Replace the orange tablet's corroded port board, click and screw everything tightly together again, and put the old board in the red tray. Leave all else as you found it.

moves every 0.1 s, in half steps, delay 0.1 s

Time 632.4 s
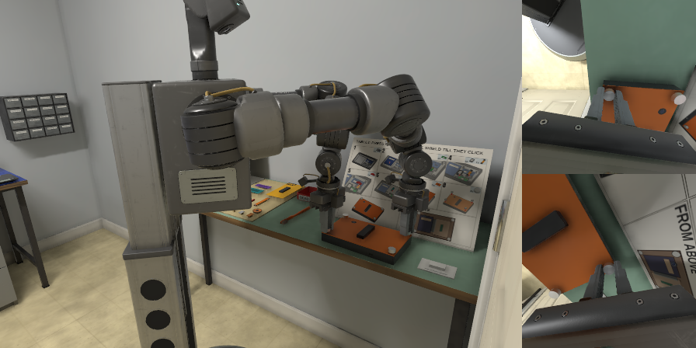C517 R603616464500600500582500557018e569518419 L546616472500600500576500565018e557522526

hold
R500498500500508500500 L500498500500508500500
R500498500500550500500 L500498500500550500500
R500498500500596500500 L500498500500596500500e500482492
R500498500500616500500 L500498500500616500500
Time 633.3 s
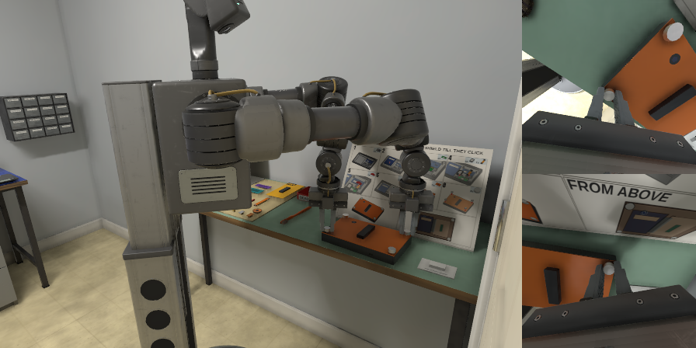C517 R603616464500600500586500449018e570526417 L546616472500600500591500458018e557517525

R500498500500622500500e498500501 L498498501500622500500
R500498500500620500500e498502499 L498498501500620500500
R500498500500624500500e500502500 L498498501500624500500
R500498500500622500500e498500499 L498498501499622498500
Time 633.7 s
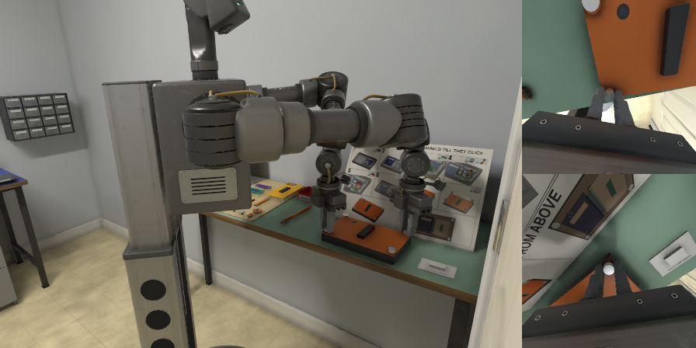C517 R603616464500600500514500401018e570526417 L546616472500600500524500403018e557514523

R500498500500622500500e501496502 L498498501499622498500
R500498500500622500500e500498500 L498498501500622500500
R500498500499622498500e499502498 L498498501500622500500
R500498500499622498500e499502498 L498498501500624500500
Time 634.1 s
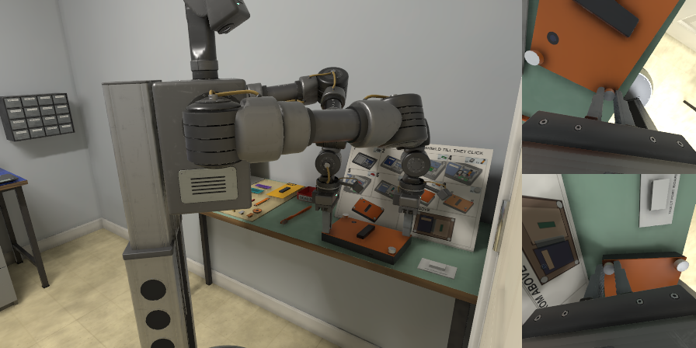C517 R603616464500600500431500428018e570527417 L546616472500600500439500421018e557511521

R500498500500620500500e498494501 L498498501500620500500
R500498500500622500500e499494502 L498498501500622500500
R500498500500622500500e500500500 L498498501500622500500
R500498500500622500500e500502500 L498498501500622500500
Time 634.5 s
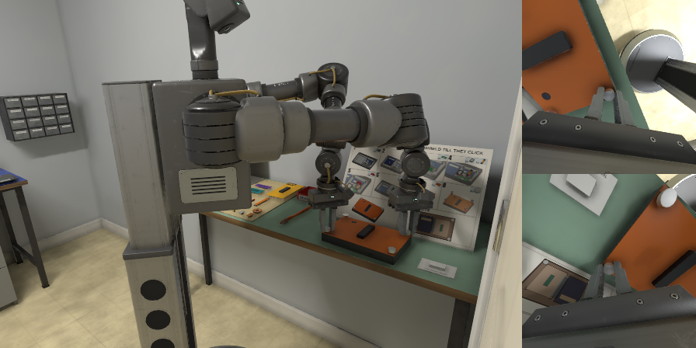C517 R603616464500600500400500509018e570526417 L546616472500600500400500499018e556507519

R500498500500620500500e500500500 L498498501499620498500
R500498500500624500500e500498500 L498498501499624498500
R500498500500622500500e500498500 L498498501500622500500
R500498500500622500500 L498498501500622500500
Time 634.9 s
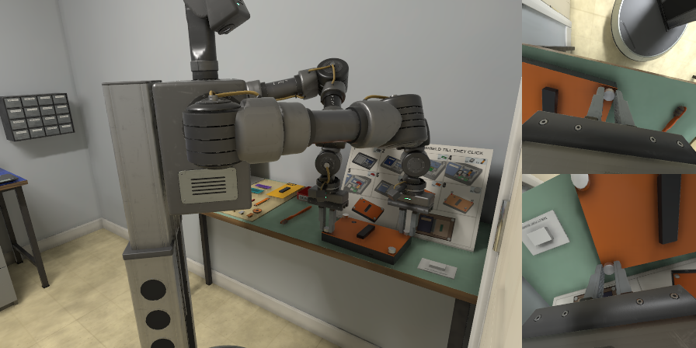C517 R603616464500600500444500583018e570526417 L546616472500600499437500577018e556504517

R500498500499614498500 L498498501500612500500
R500498500499572498500 L498498501500572500500
R500498500500526500500
hold
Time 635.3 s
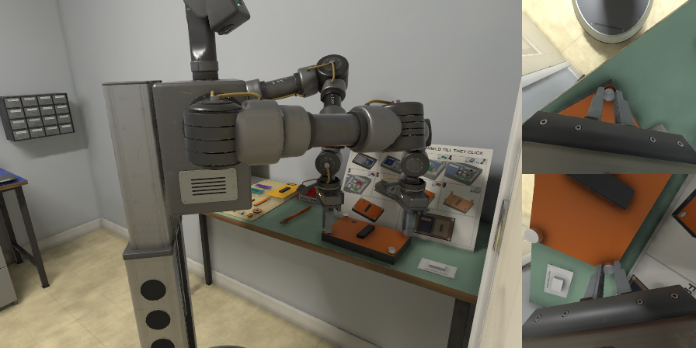C517 R603616464500600500506500600018e570529417 L546616472500600499497501600018e555503516

hold
R500498500500498500512 L500498500500500500512
hold
hold
hold
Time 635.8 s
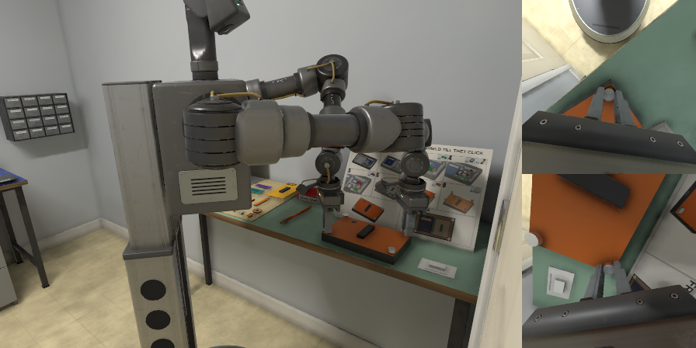C517 R603616464500600500507500600029e570529417 L546616473500600499497501600030e555503516

R498500499500492500500 L499500498500490500500
R498500501500450500500e501484498 L499500498500450500500e501500498
R500500500500406500500 L500500500500406500500
R498500501500384500500 L500498500500384500500
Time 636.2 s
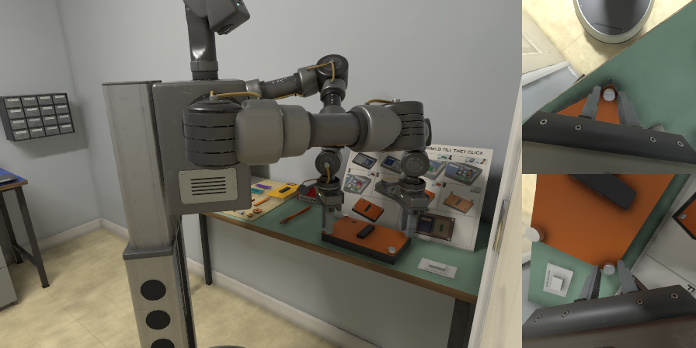C517 R603616464500600500482500598030e570527417 L546616472500600500473500596030e556503516

R498500501500380500500 L498500501500378500500
R500500500500378500500e497468505 L500500500500376500500e503514510
R502498499500378500500 L500500500500378500500
R500498500500378500500 L500500500500380500500
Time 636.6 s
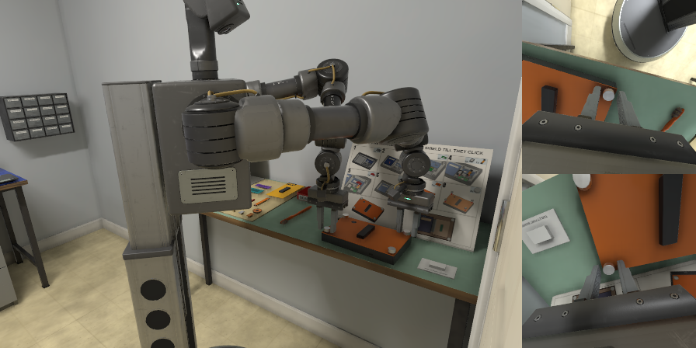C517 R603616464500600500413500549030e569521418 L546616472500600499408500539030e556507519

R498500501500378500500e499486502 L498500501500378500500e502514508
R500500500500378500500e502496499 L500500500500378500500
R500500500500378500500e502496499 L500500500500378500500
R500500500500378500500e502500499 L500500500500376500500
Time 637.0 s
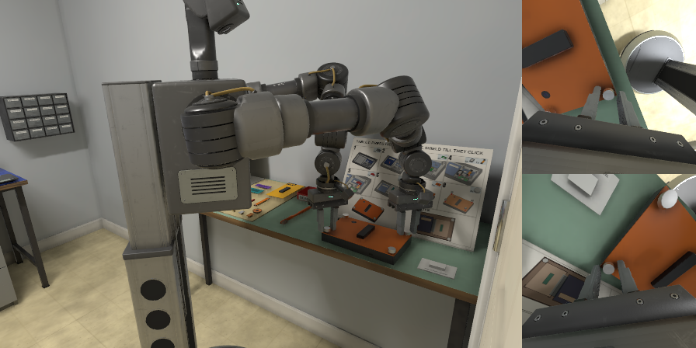C517 R603616464500600500408500462030e569519419 L546616472500600500412500453030e557510521

R500500500500378500500e502498499 L500498500500376500500
R500500500500378500500e502498499 L500500500500378500500
R500498500500378500500e502498499 L499500498500380500500
R498500501500380500500e502500499 L500500500501380502500
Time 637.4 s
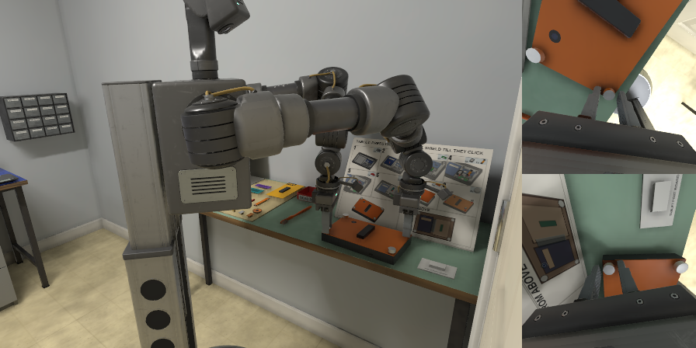C517 R603616464500600500473500404030e569518419 L546616472500600500483500402030e557513522

R500500500500380500500e502502499 L500500500500380500500
R500500500500378500500e502500499 L498500501500378500500
R500500500500378500500e500504500 L498500501500378500500
R500498500499378498500e501500498 L500498500500378500500
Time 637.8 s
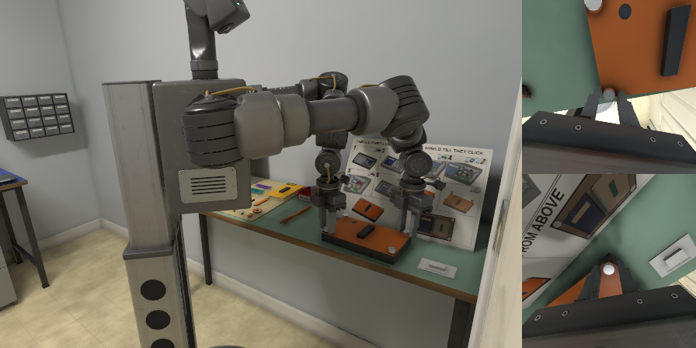C517 R603616464500600500558500418030e569519419 L546616472500600500566500425030e557516524

R500500500500378500500e499498502 L500500500500378500500
R500500500500378500500e502498499 L500500500500378500500
R498500501500378500500e500498500 L500500500500378500500
R498500501500380500500e500498500 L500500500500380500500
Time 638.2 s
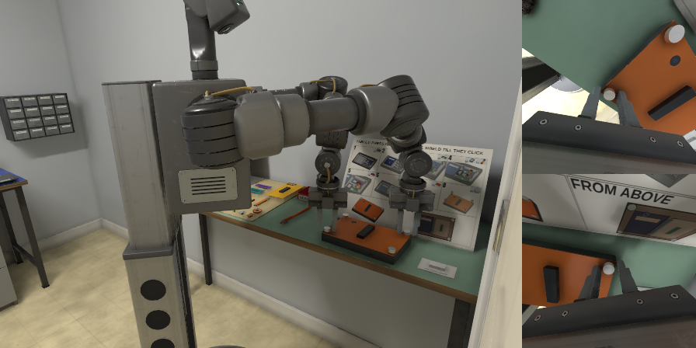C517 R603616464500600500600500494030e569518419 L546616473500600500600500504030e557519525

R500498500500386500470e498502501 L499500498500386500470
R500498500500428500500 L500500500500428500500
R499500498500472500500 L500500500500472500500
hold
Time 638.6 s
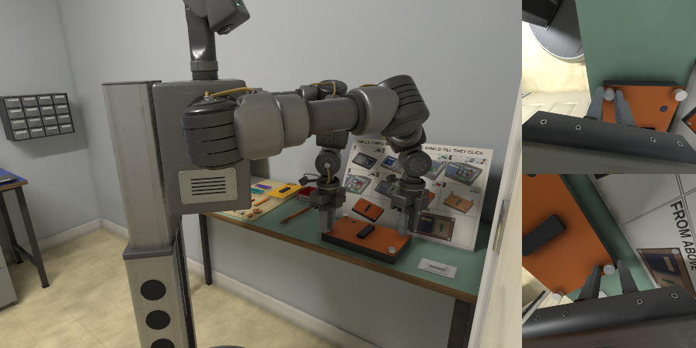C517 R603616464500600500583500556023e569518419 L546616472501600500577500564018e557521526

hold
hold
R500500500500510500500 L498500501499508502500
R500500500500550500500 L498500501499550502500
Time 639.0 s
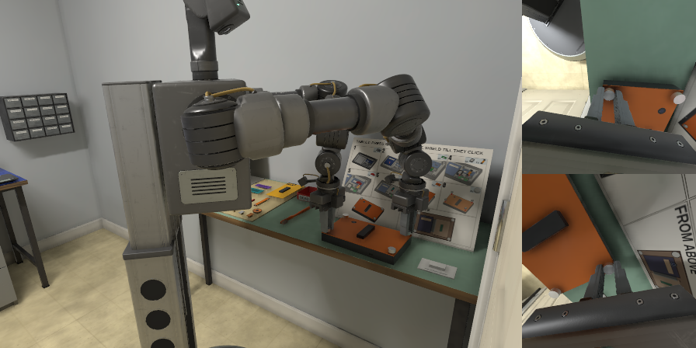C517 R603616464500600500583500556018e569518419 L546616472501600500577499564018e557521526

R500500500500594500500 L498500501500596500500
R500500500500616500500 L498500501500618500500e500486492
R500500500500622500500 L498500501500622500500
R500500500500622500500 L500500500500622500500
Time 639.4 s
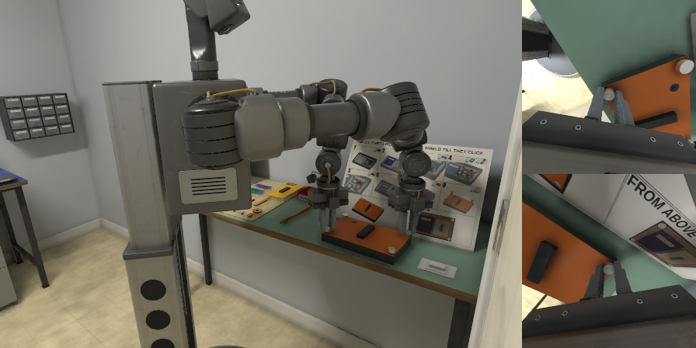C517 R603616464500600500600500491018e570524418 L546616472500600500600500501018e557519525

R500500500500620500500e501518496 L500500500500620500500e502482491
R500500500502622499500e502508493 L500500500499622498500
R500500500502624499500e503500495 L500500500499622498500
R500500500500622500500e498498501 L500500500499622498500
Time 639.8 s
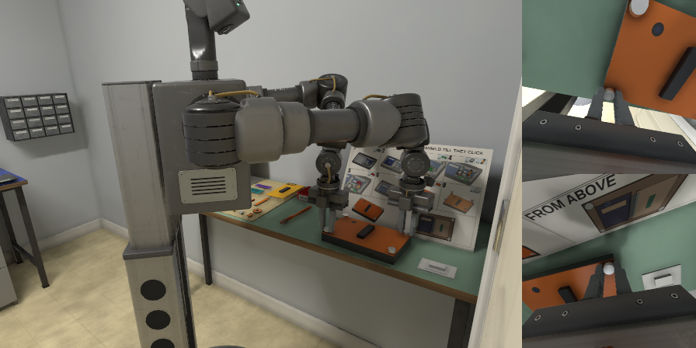C517 R603616464500600500555500417018e570526417 L546616472500600500563500423018e557515524

R500500500500620500500e498500499 L500500500500622500500
R498500501500620500500e500500500 L500500500500622500500
R498500501500622500500e501500502 L500498500500622500500
R498498501500622500500e501500502 L500498500500622500500
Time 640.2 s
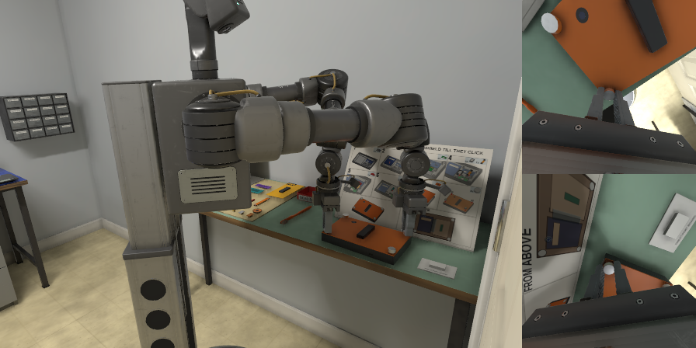C517 R603616464500600500470500405018e570526417 L546616472500600500479500402018e557512522

R498498501500624500500e501500502 L500498500499622498500
R500498500500622500500e499498502 L499498498499622498500
R500498500500620500500e498500501 L499498498500622500500
R500498500502622499500e503502495 L499498498500622500500
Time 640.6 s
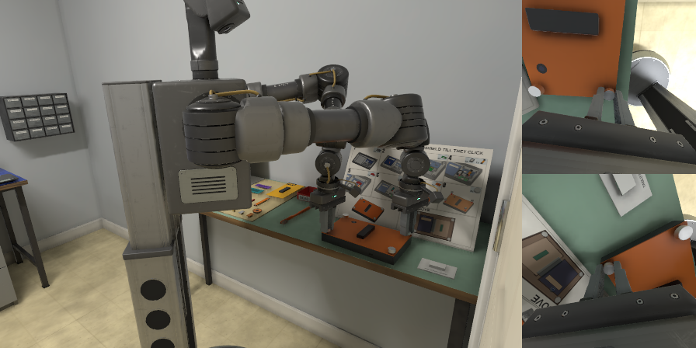C517 R603616464500600500407500464018e570526417 L546616472500600500411500455018e556509520

R500498500502624499500e503500497 L500498500500622500500
R500498500500622500500e499496502 L500498500500622500500
R500498500500622500500e498500501 L500498500500622500500
R500498500500622500500e500502500 L500498500500620500500
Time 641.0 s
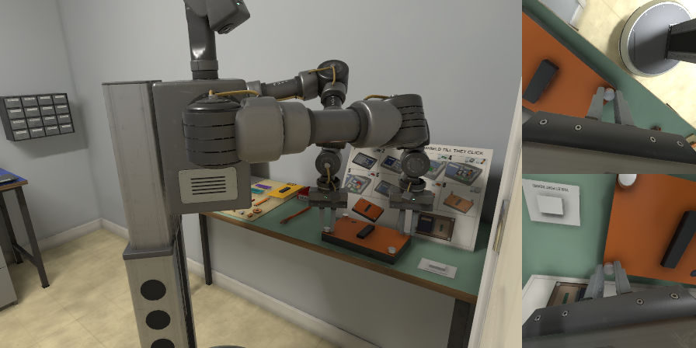C517 R603616464500600500414500550018e570526417 L546616472500600500409500542018e556506517

R500498500500624500500e498500499 L500498500500624500500
R500498500500620500500 L500498500500622500500
R500498500500614500512 L498498501500614500512
R500498500499572498500 L498498501500572500500
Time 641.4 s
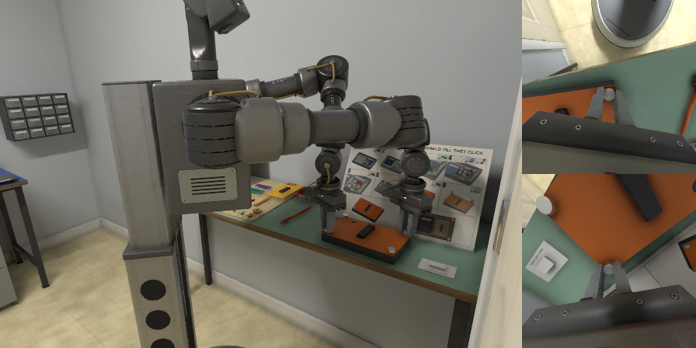C517 R603616464500600500485500599018e570529417 L546616472500600500476500597018e555503515

R500498500499526498500 L498498501500528500500
R498500501500504500500
R498500501500492500500 L500500500500492500500
R500500500500450500500e500482500 L502500499500448500500
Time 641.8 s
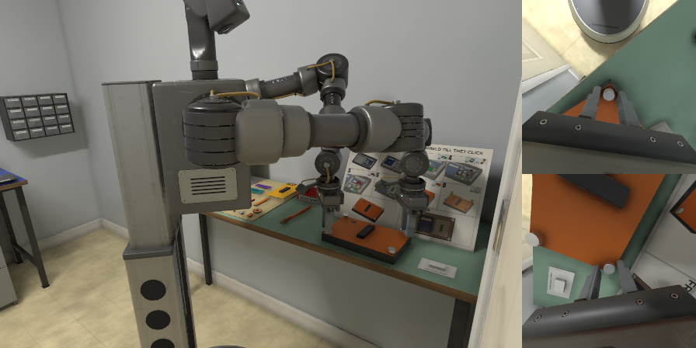C517 R603616464500600500506500600030e570530417 L546616473500600500497500600030e555502515

R499500498500406500500 L500500500500404500500
R500500500500382500500 L500500500500382500500e503512510
R500500500500376500500 L498500499500378500500
R500498500500376500500 L500500500500378500500
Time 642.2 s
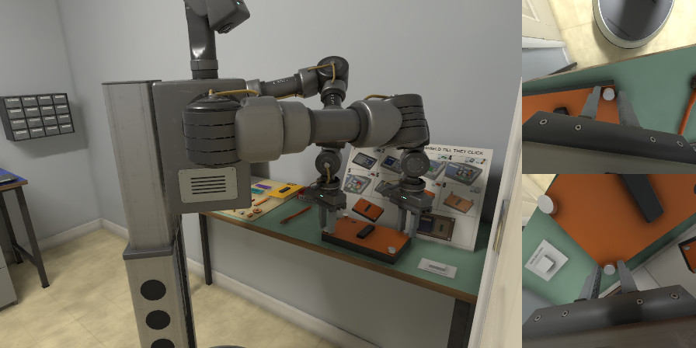C517 R603616464500600500442500581030e570524417 L546616472500600500434500575030e556505517

R500498500500380500500 L500500500500378500500
R498500501500378500500 L500500500500376500500e501512512
R500500500500380500500 L500500500500378500500
R499500498500378500500e495488506 L500500500500378500500
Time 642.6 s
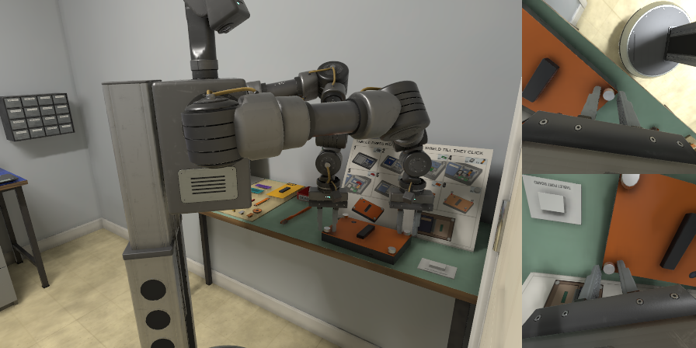C517 R603616464500600500400500505030e569519418 L546616472500600500400500496030e556508520

R500498500500378500500e499498502 L500500500500378500500
R500500500500378500500e502500499 L500500500500378500500
R500500500499378498500e501502498 L500500500502378499500
R498502501499380498500e500500500 L498500501502380499500
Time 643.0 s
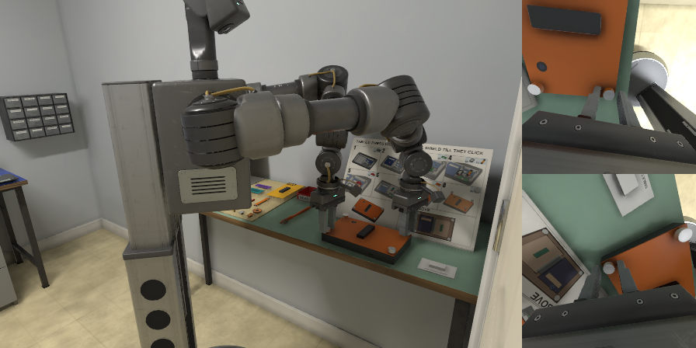C517 R603616464500600500434500425030e569519418 L546616473500600499441499419030e557512522

R500500500500378500500e499498502 L499500498500378500500
R500498500500378500500e500498500 L500500500500378500500
R500500500500378500500e500500500 L500500500500378500500
R500500500500378500500e500502500 L498500501500378500500
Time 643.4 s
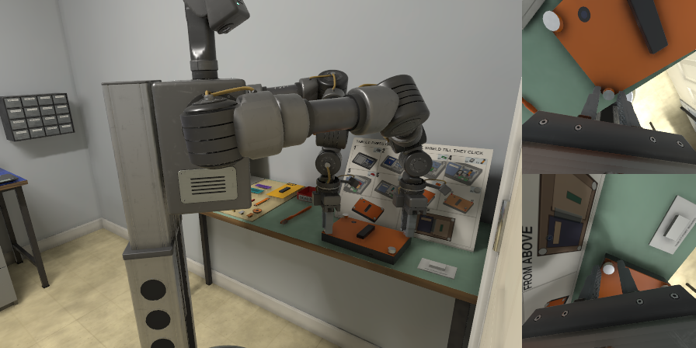C517 R603616464500600500517500401030e569518419 L546616472500600500526500404030e557515523

R500500500500378500500e502502499 L499500498500378500500
R498500501500378500500e500502500 L500500500500378500500
R500498500500378500500e502496499 L500500500500378500500
R500498500500378500500e500500500 L500500500500378500500
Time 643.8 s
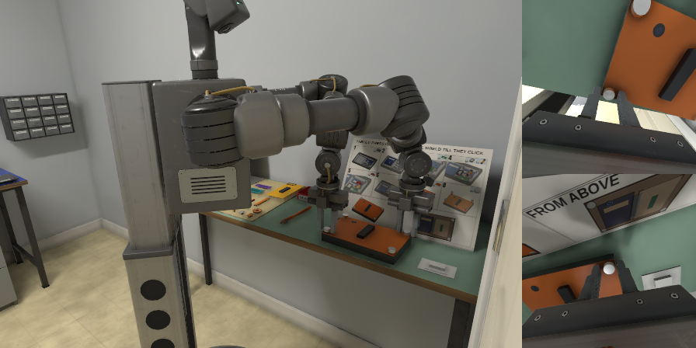C517 R603616464500600500587500451030e569518419 L546616472500600500592500460030e557518525

R500500500500378500500e502500499 L500500500500378500500
R499500498500380500500e498500501 L500500500501380502500
R500500500500386500500e502500499 L499500498501386502500
R500500500500428500500 L498500501500428500500
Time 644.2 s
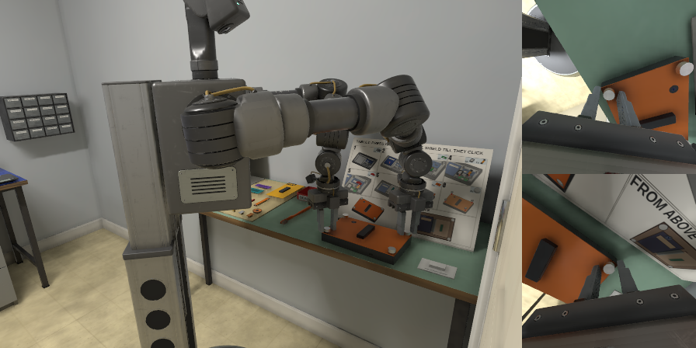C517 R603616464500600500593500537030e569518419 L546616472500600500589500546030e557521526

R500500500500472500500
L500498500500496500500
hold
L500500500
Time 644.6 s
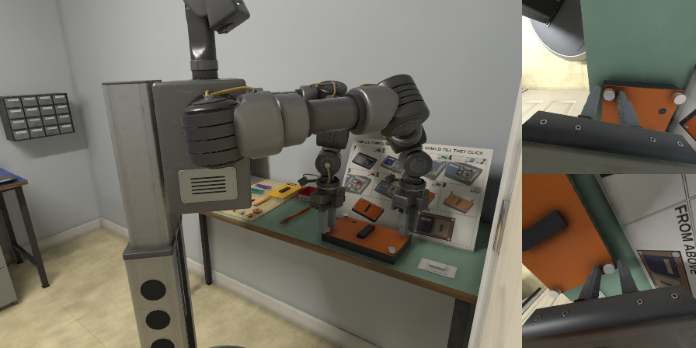C517 R603616464500600500582500557030e569518419 L546616472500600500576500565030e557521526

hold
hold
R500500500500500500470 L500500500500500500470
hold
hold
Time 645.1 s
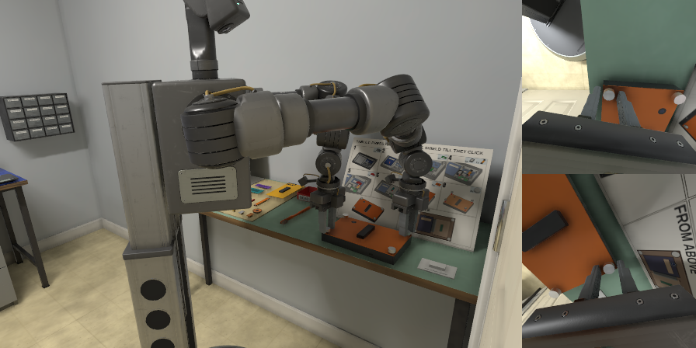C517 R603616464500600500582500557030e569518419 L546616472500600500576500565021e557522526

hold
hold
hold
R498500501500528500500 L500500500500528500500
